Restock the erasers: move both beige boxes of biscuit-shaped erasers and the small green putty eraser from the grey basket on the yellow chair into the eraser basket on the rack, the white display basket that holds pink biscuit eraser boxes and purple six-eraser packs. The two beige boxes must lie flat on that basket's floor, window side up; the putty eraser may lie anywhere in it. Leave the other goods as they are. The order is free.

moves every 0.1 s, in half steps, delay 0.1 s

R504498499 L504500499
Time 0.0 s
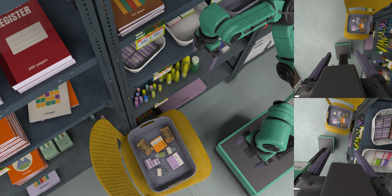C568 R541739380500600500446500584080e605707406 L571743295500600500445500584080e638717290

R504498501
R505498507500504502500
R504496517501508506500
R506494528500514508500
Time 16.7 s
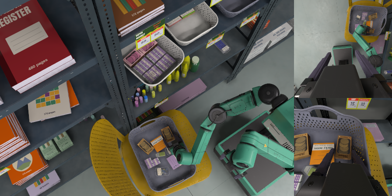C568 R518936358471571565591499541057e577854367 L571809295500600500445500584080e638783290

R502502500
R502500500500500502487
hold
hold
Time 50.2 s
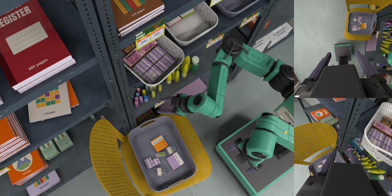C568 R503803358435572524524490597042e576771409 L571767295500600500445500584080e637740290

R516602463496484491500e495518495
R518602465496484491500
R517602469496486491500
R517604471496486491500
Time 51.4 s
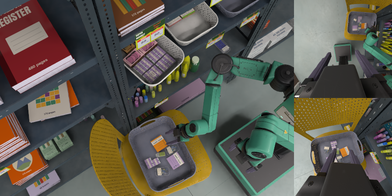C568 R513872339447584499491496599042e572788401 L571767295500600500445500584080e637741290

R514588483495488495500
R513568486497488497500
R508536493
R502510498498498500500
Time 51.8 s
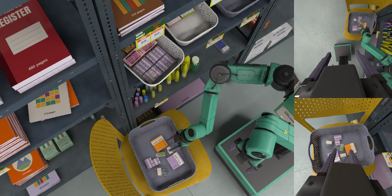C568 R516891335451587492482499598042e572796395 L571767295500600500445500584080e638740289

hold
hold
hold
hold
hold
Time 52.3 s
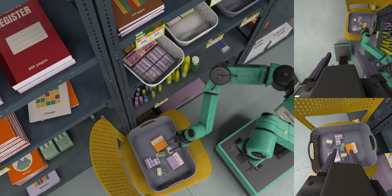C568 R516893335451587490481500598042e572797395 L571767295500600500445500584080e638740289

R500498500
hold
R500498500
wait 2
R502500500e499502496 L504504499e497508503
R502512500e499514496 L504516499e497520503
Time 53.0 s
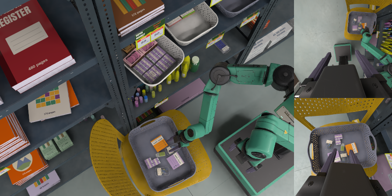C568 R515893335451587490481500598042e572797395 L571767295500600500445500584080e638740289

R502530498e499532496 L504532499e500534500
R502544500e499544494 L504546499e502540490
R502550500e499548494 L506550499e504540482
R502544500e501546496 L506544499e502540492
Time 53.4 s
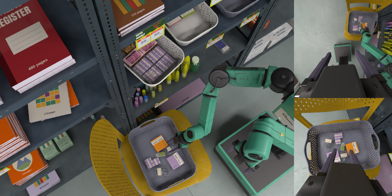C568 R515900335451587490481500598042e571802394 L571775295501600500445500584080e638746288

R502538498e500542498 L504540499e500542502
R502536500e500540498 L504538501e498542502
R502534500e500538498 L504536501e497542503
R502530500e500536500 L504532499e496542507
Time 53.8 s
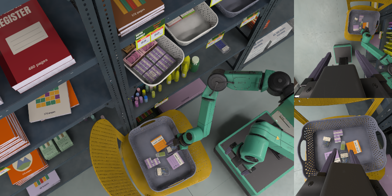C568 R515910335451587490481500598042e572812394 L571784295500600500445500584080e638754287

R502522500e499530504 L504524499e493544521
Le494528519
hold
hold
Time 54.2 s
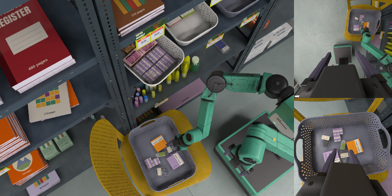C568 R515914335451587490481500598042e571817395 L571788295500600500445500584080e638761290

hold
hold
R494520499500500500492 L504500499
R486540497
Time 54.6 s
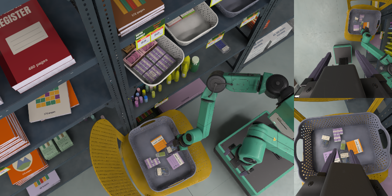C568 R515914335451587490481500598042e571817394 L571788295500600500445500584080e638761290

R482554496500502500500
R480556496
R482554498500502500500
R484550499
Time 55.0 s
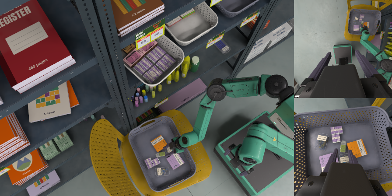C568 R511926334452587491482500598034e572824387 L571788295500600500445500584080e638761290

R490542498
R494532499500500502500
R498524500
R502520500
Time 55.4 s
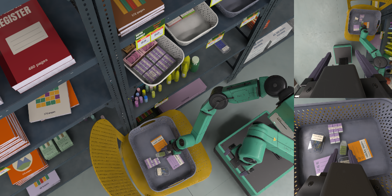C568 R508935334451587491482500598034e575832380 L571788295500600500445500584080e638761290

R502514500
R502510498
R502504500
hold
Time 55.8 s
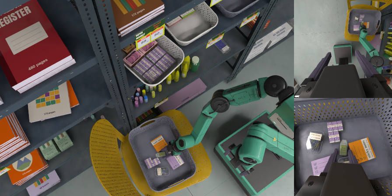C568 R508938334451587491482500598034e577835377 L571788295500600500445500584080e638761290

hold
hold
R502500500500502500484
hold
R502498500500500500500
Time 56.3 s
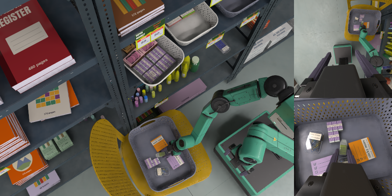C568 R508938334451587492483500599026e578836377 L571788295500600500445500584080e638761290

hold
hold
hold
R502490500
R502478500e488480510
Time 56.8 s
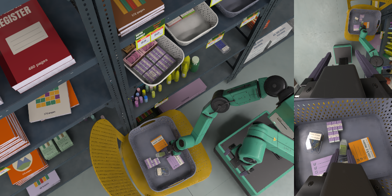C568 R508938334451587491483500599026e578836377 L571788295500600500445500584080e638761290

R502466500e482470517
R500456502
R491436504499498496500
R484414509497498493500
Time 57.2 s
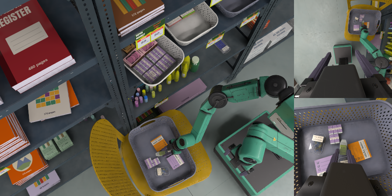C568 R508931334451587491483500598026e574830381 L571788295501600500445500584080e638761290

R481398512498498491500
R482392515498500491500
R484390515500502492500
R485388513501506494500
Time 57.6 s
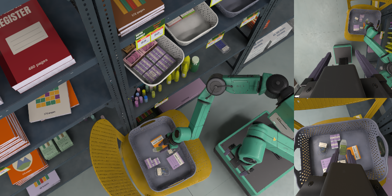C568 R504909337456589489482503598026e570817390 L571788295501600500445500584080e638761290

R487388514503508495500
R489388514503510497500
R492388517505512497500
R494386517504512499500
